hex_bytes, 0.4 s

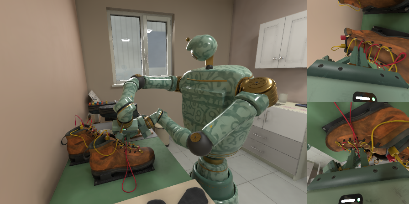R -150 335 637, -13 90 42, -98 -7 -16, 14. L -153 337 676, -86 41 -29, 42 91 4, 4. Base. Camera 1280, -1 22 97, 100 3 0

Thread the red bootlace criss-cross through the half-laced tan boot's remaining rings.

93481A70D80F818619DFE8027DC8677F1753794FFF800800800
